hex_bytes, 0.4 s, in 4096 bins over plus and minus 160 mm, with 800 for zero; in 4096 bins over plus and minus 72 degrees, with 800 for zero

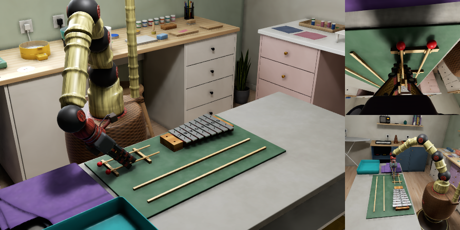R -161 751 1205, 51 76 39, -60 -1 80, 5. Base. Camera 789, -1 44 90, 100 1 0

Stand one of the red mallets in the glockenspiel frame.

6FC80075E81B8477C5FFF800800800
